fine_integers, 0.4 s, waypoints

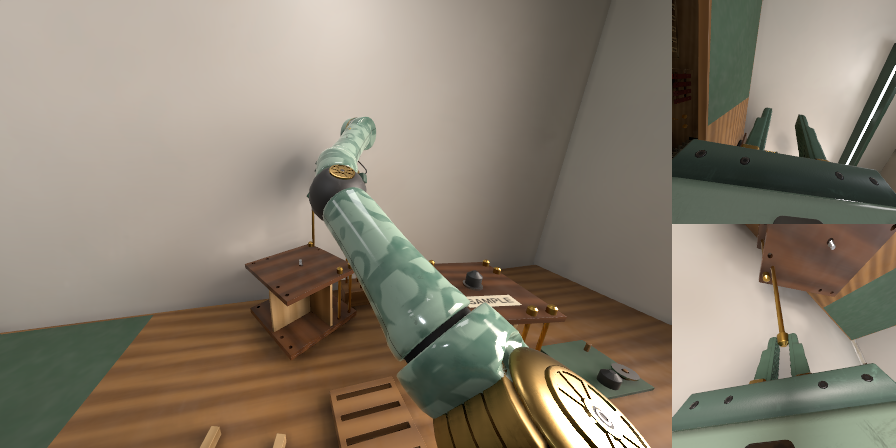R 579 -613 1126, 61 14 -78, -22 98 1, 15. L 531 475 1007, 77 -63 0, 0 1 100, 34. Base. Head -60 18. Camera 194 -81 1244, 48 -83 -30, -87 -50 0
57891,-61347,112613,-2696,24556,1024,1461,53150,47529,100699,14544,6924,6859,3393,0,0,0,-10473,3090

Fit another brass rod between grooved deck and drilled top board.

56311,-61555,112310,-2725,24508,914,0,53150,47545,100692,14543,6923,6858,3392,1,6,-1,-10446,3094
